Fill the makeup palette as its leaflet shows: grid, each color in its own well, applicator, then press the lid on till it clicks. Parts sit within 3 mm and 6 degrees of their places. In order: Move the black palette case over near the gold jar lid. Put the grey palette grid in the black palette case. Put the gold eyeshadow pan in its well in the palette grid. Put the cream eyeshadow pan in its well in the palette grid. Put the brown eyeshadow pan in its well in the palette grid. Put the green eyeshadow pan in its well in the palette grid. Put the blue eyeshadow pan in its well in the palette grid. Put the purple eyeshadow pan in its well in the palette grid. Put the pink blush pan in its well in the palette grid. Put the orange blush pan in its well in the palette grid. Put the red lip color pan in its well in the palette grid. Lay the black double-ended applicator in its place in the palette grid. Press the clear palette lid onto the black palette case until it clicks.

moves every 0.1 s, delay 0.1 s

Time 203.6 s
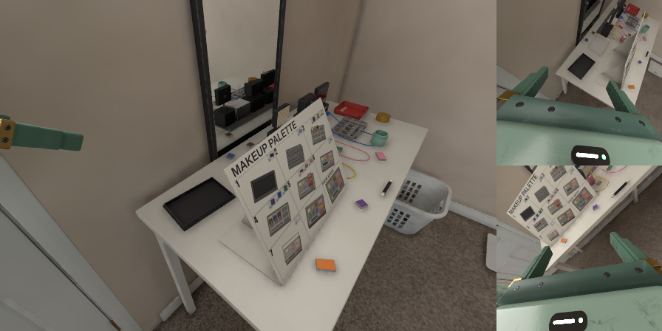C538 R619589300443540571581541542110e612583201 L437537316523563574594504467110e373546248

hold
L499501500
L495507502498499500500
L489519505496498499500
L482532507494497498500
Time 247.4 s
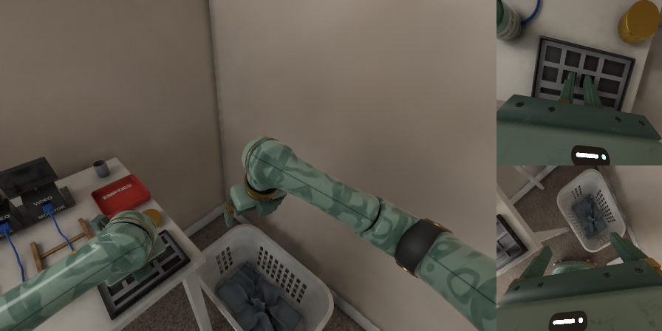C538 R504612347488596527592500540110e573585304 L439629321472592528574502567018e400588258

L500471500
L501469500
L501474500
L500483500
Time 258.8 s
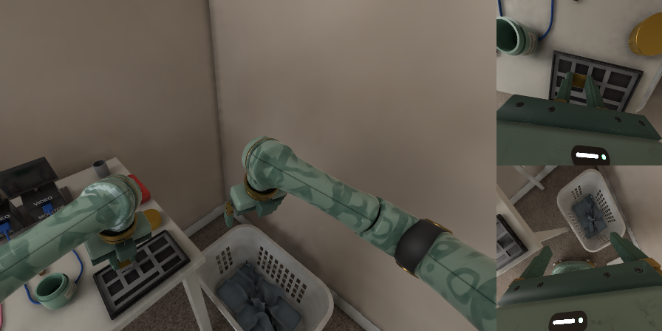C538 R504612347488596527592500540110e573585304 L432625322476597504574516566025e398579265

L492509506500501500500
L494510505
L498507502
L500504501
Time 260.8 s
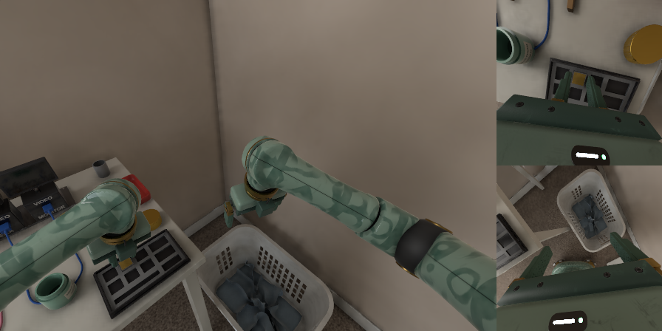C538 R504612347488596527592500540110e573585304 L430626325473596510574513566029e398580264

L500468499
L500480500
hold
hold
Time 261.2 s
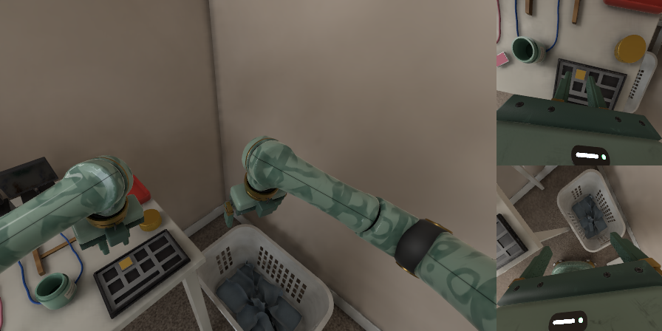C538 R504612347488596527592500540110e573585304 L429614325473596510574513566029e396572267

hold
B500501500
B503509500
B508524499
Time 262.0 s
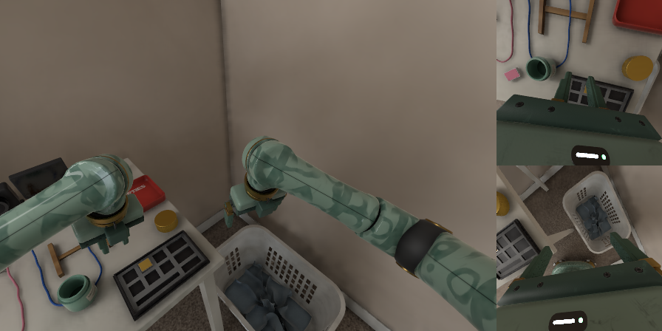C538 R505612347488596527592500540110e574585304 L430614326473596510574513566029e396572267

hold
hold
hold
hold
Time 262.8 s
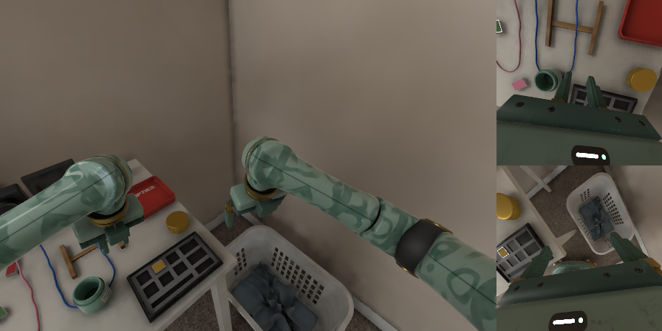C538 R504612347488596527592500540110e573585304 L429614326473596510574514566029e396572267

hold
L493490498501496500510
L483482497502490500500
L466482497503485501500
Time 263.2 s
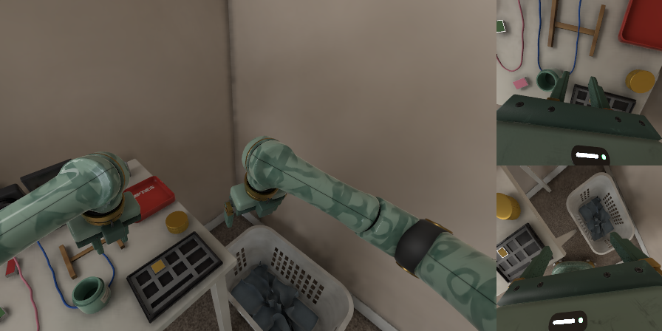C538 R504612347488596527592500540110e573585304 L427611325473596510571513570039e395571267

L452488497503481502500
L443494498503478502500
L440497499503478502500e484497483
L439499497503478502500
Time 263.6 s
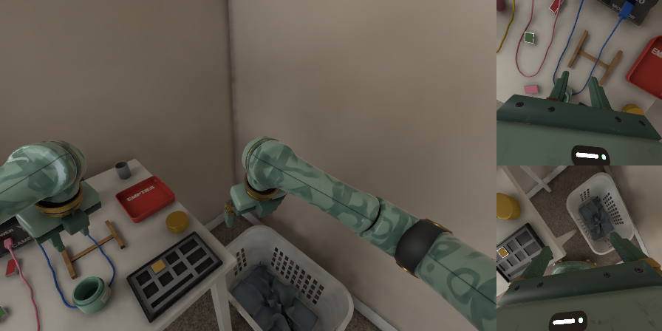C538 R504612347488596527592500540110e573585304 L406607325468595505547511587039e386565262

L439499494503478503500
L439499489504478503500
L441499483503478503500
L443499477502478504500
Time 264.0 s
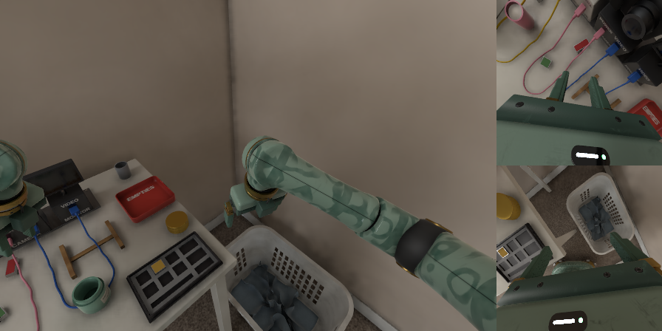C538 R504612347488596527592500540110e573585304 L380607322465594499516507598039e380564254

L445499472502478505500
L447499469502478504500
L448501468502478504500
L450511469502477504500
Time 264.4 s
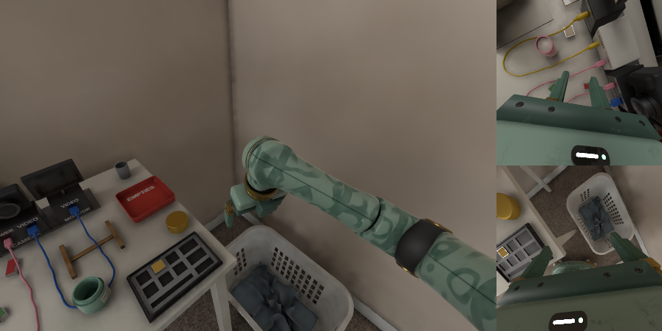C538 R504612347488596527592500540110e573585304 L356607310462592489482505598039e374561245

L455522471502477505500
L465533479501480504500
L476540486500484503500
L488535493500489503500
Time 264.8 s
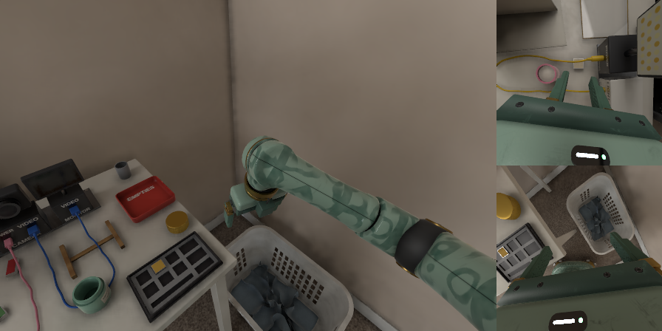C538 R504612347488596527592500540110e573585304 L338618300462590478452501588039e373562241

L495524497500494502500
L500512500500498501500
hold
L501500500
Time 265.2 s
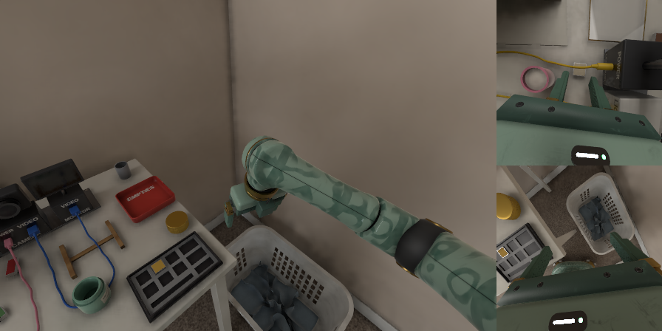C538 R504612347488596527592500540110e573585304 L336627299462589474445501583039e375567244

hold
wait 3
L500500500
L499502499
L498504498501500500500
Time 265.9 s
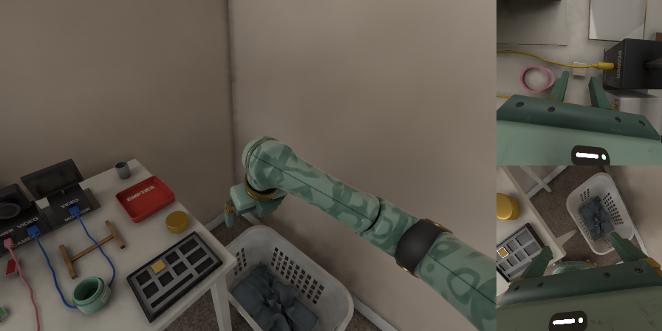C538 R504612347488596527592500540110e573585304 L336627299462589475445500583039e375567244

L498504497
L498504497
L498504498
L499505499500499500500
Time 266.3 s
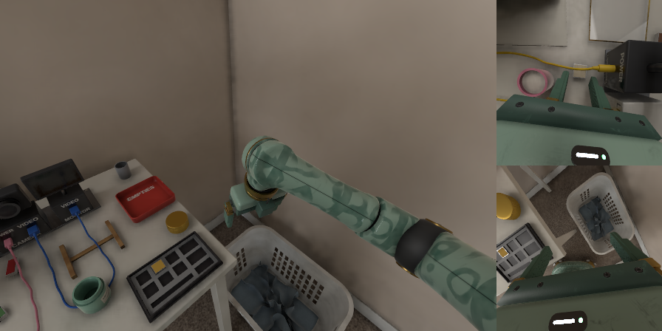C538 R504612347488596527592500540110e573585304 L335629298462589475445500583039e375567243

L500505500
L501505500
L501505500
L500505499
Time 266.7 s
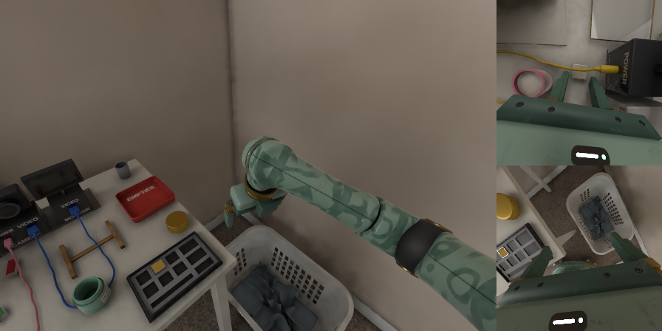C538 R504612347488596527592500540110e573585304 L335632298463589475444500583039e376568244

L499505499
L500505499
L500499500
hold
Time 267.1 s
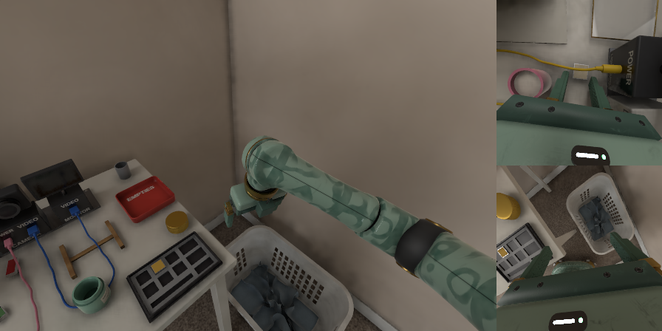C538 R504612347488595527592500540110e573585304 L334633298462589475444500583039e376569244

hold
hold
hold
L500500499
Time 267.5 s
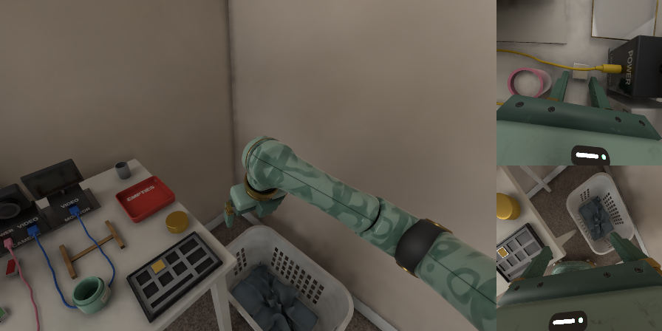C538 R504612347488596527592500540110e573585304 L335633298463589475444500583039e376569244

L500499499
L500497499500501500500
L499495498
L498496497
L496498497
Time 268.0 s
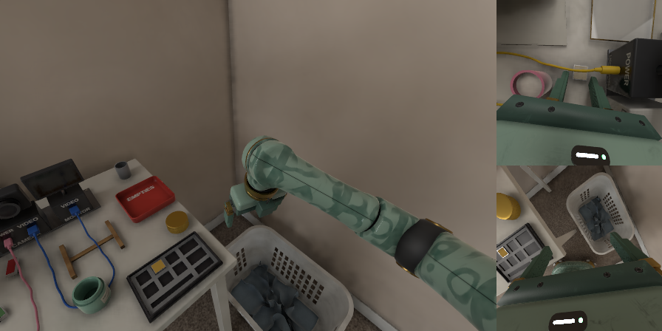C538 R504612347488596527592500540110e573585304 L334632297462589475445500583039e376568243

L495499496
L495499496
hold
hold
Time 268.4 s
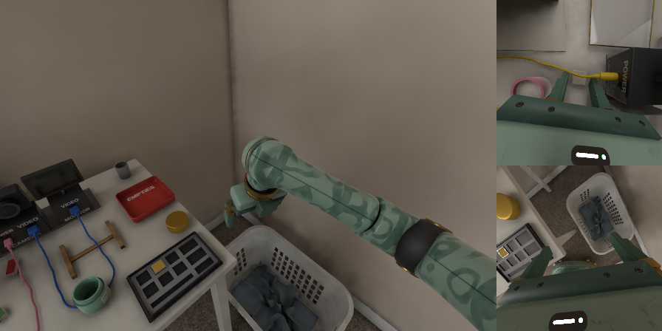C538 R504612347488596527592500540110e573585304 L332632296462589475445500583039e375568242

L500499500500500500461
hold
hold
hold
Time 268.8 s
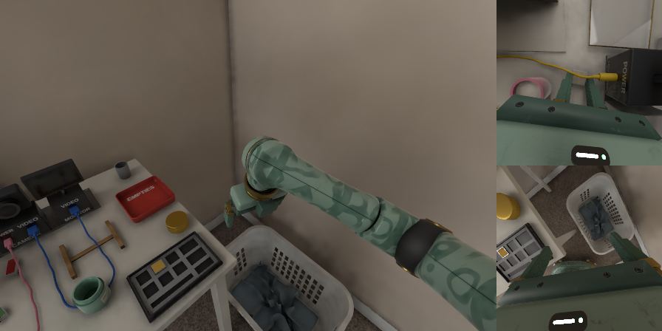C538 R504612347488596527592500540110e573585304 L332632296462589475445500583025e375568242

hold
L504499502
L507498504
L509495505
L509491506
L509484506
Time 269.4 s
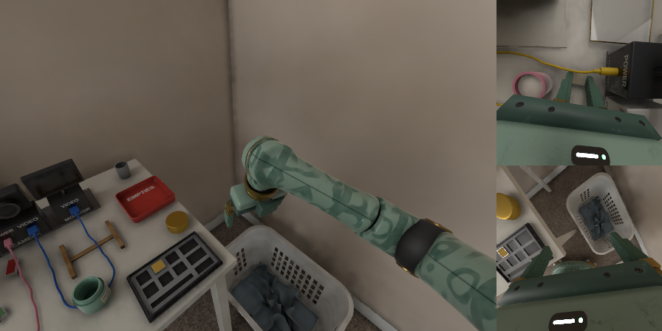C538 R504612347488596527592500540110e573585304 L335631298462589475445500583025e376568243

L508477505
L507470503
L506468503
L503478502
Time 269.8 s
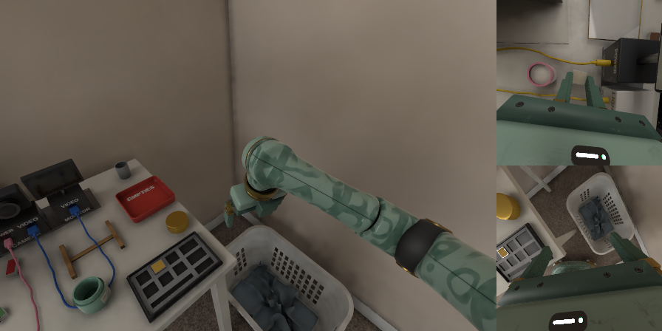C538 R504612347488596527592500540110e573585304 L338622300462589476445500584025e374565243

hold
hold
hold
L503493500500506500500
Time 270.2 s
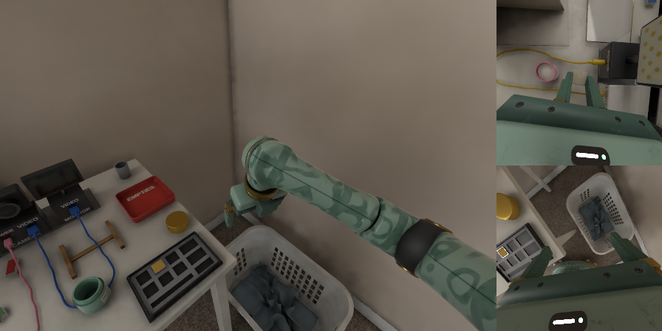C538 R504612347488596527592500540110e573585304 L339616300462589475445500583025e374563243

L507486501500512500500
L512481502499518499500
L517481504498523498500
L522484505498526499500
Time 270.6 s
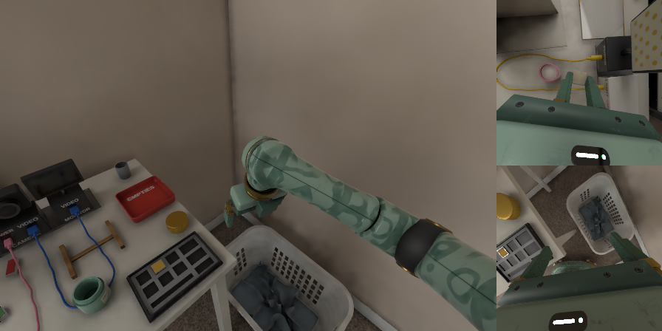C538 R504612347488596527592500540110e573585304 L342611301459589481459500591025e372562239

L527489505498527499500
L532494506497527499500
L534498506497527500500
L535500506497527500500
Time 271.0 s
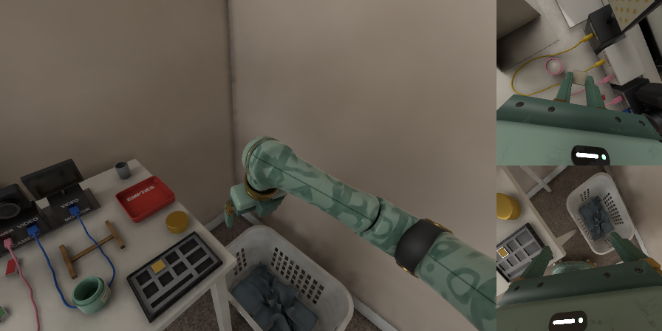C538 R504612347488596527592500540110e573585304 L353606303455589496498504600025e370560234

L535500506497526500500
L536500506497527500500
L537500506497527500500
L536500506498526499500
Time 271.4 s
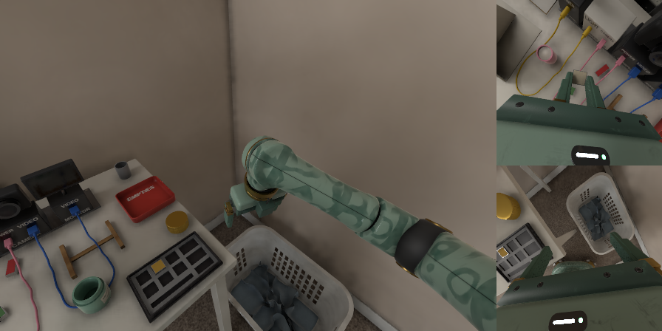C538 R504612347488596527592500540110e573585304 L368606306455589510537508592025e369562232

L536501506498527499500
L536500506497527500500
L537500506497527500500
L538500506497527500500
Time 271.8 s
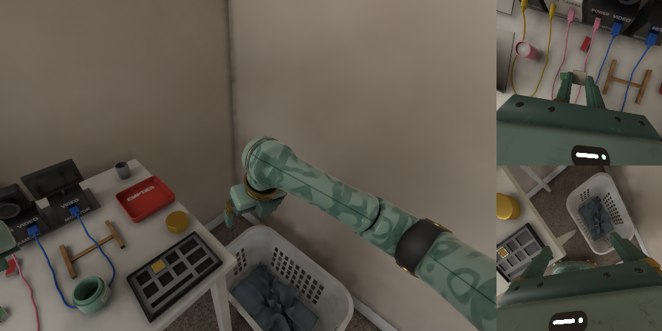C538 R504612347488596527592500540110e573585304 L384607308462590524571511570025e370563232

L538500505498526500500
L537500505498526500500
L537500505497527500500
L538500505497527500500
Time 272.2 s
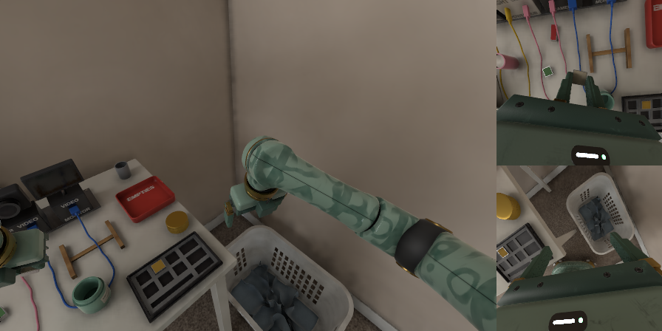C538 R504612347488596527592500540110e573585304 L400607310473590533592514536025e372566235

L538500504497527500500
L538500504497527500500
L537501504498527499500
L535503503498527499500
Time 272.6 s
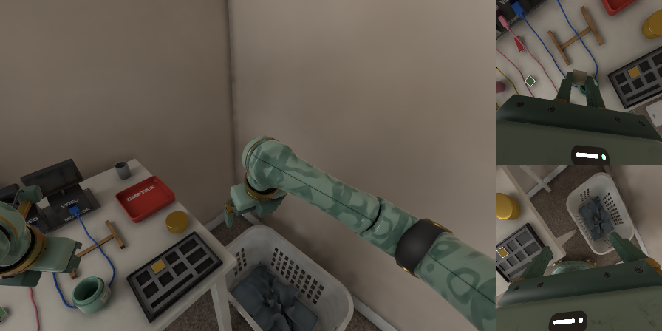C538 R504612347488596527592500540110e573585304 L416607312487592537599516496025e375569240

L533507502497527500500
L531512502497527500500
L529517502498526500500
L525526501499526501500
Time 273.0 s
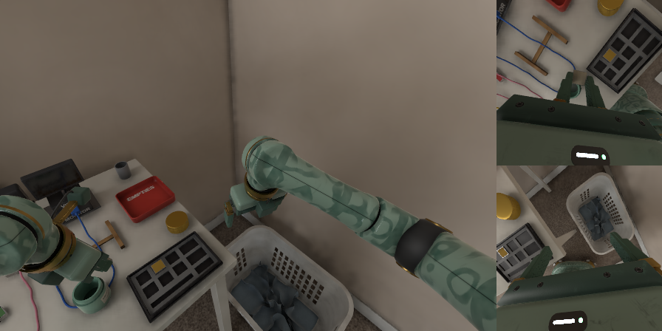C538 R504612347488596527592500540110e573585304 L431610313502593536589514457025e379573244

L521532501500524502500
L515529500500518501500
L508521500500512501500
L503511499500506500500
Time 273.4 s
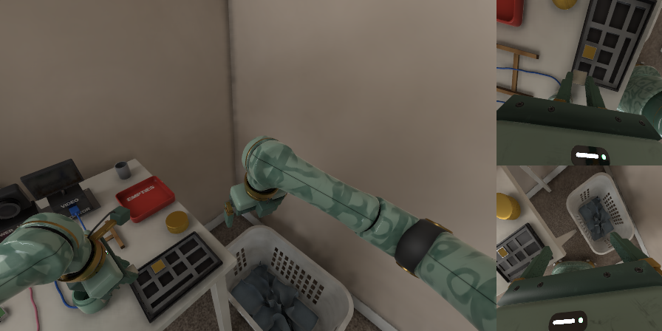C538 R504612347488596527592500540110e573585304 L440622314512594532569515430025e383581245

hold
hold
L500500500
hold
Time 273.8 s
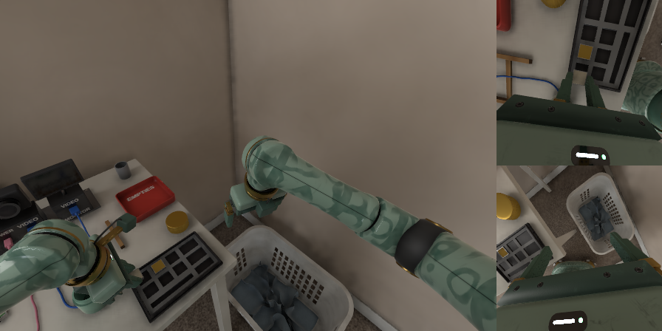C538 R504612347488596527592500540110e573585304 L441625314514594531565515426025e384582244

hold
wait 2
L502500502
L503501503
L503501503
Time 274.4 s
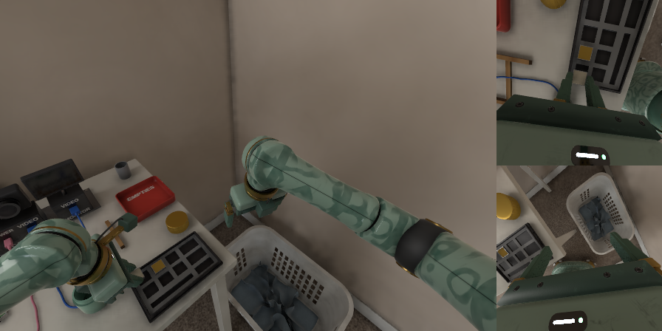C538 R504612347488596527592500540110e573585304 L441625315514594531566515426025e384582245

L503502503501501500500
L503502503
L502503502
L501504501
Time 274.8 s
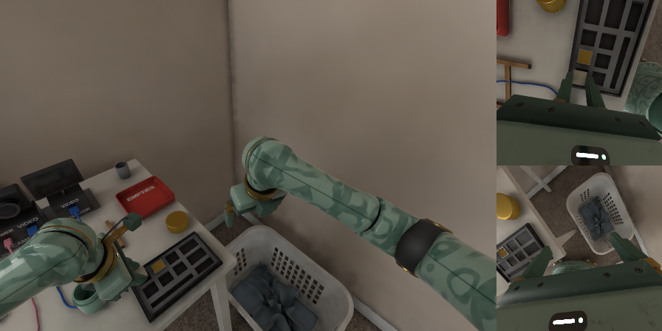C538 R504612347488596527592500540110e573585304 L442626316514594532565516426025e385583246

L501504500
L500504499
L500505499
L500505500
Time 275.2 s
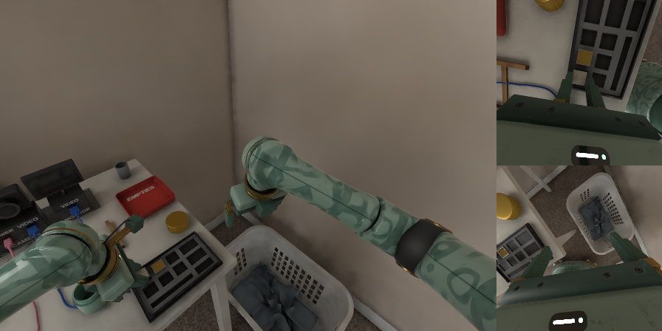C538 R504612347488596527592500540110e573585304 L442629316514594532565516426025e386584245

L500504500
L500499500
hold
hold
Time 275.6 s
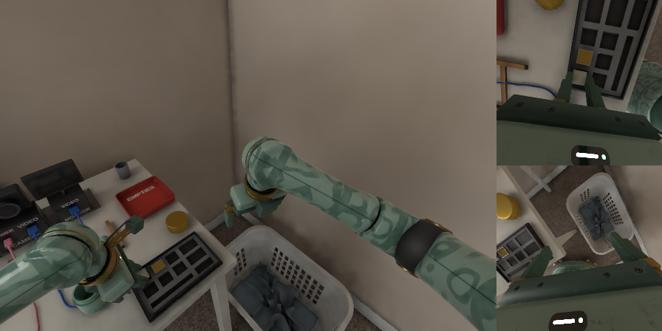C538 R504612347488596527592500540110e573585304 L442629316514594532565516426025e386584245

hold
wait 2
L503500499500499500500
L505500499
L505500500
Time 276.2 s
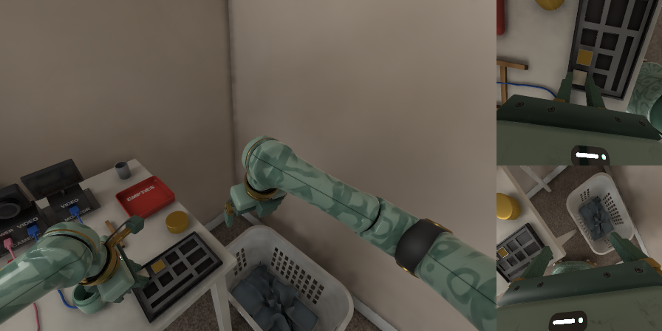C538 R504612347488596527592500540110e573585304 L443629316514594532565516426025e386584245

L503499500
L501500499502500497500
L500501499503500494514
L499501499503500495504
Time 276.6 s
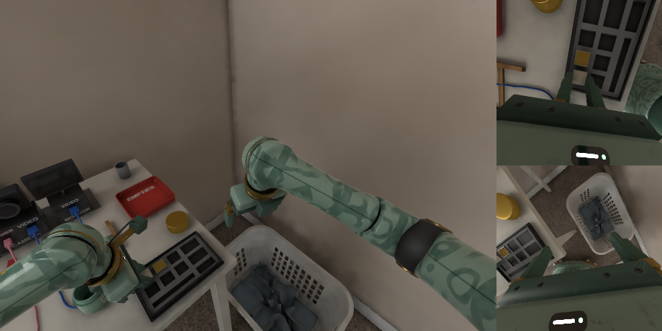C538 R504612347488596527592500540110e573585304 L444629316515593533566515426025e386585245

hold
L500499500
hold
L500494500
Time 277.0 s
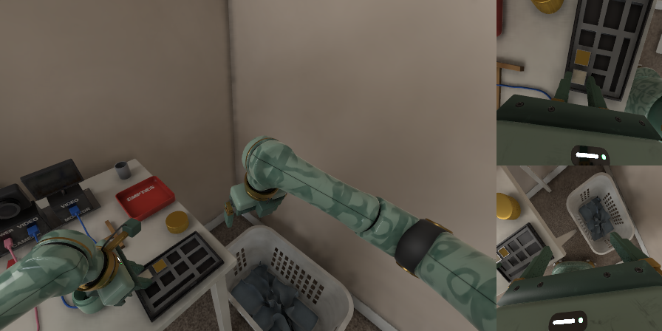C538 R504612347488596527592500540110e573585304 L444630316519592535566514427029e385585243

L500488500
L500478500
L501470499
L501468499
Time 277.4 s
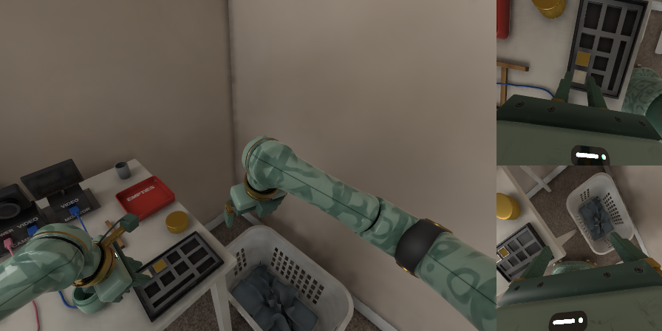C538 R504612347488596527592500540110e573585304 L444624316519592535567514427029e384583244

L500472500
L500483500
hold
hold
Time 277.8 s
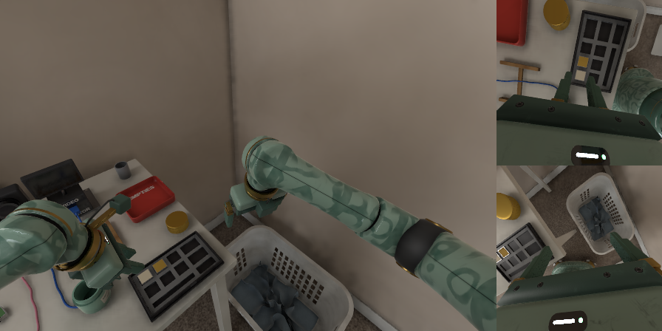C538 R504612347488596527592500540110e573585304 L444613316519592535566514427029e383578247

hold
L502503501497500502471
L504508503493500504500
L506512506489499505500
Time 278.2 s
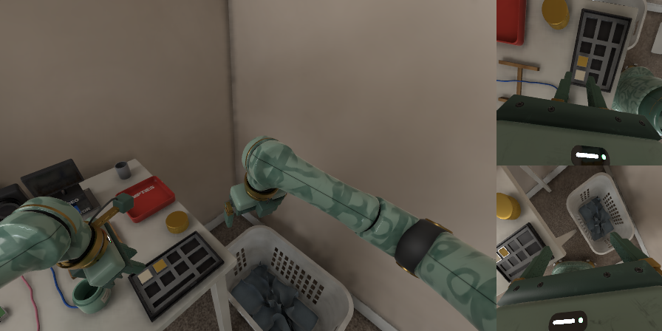C538 R504612347488596527592500540110e573585304 L445614316518593532566513426014e383577248

L507515508487499507500
L508516508486499508500
L508516508485499508500
L507514506487499507500
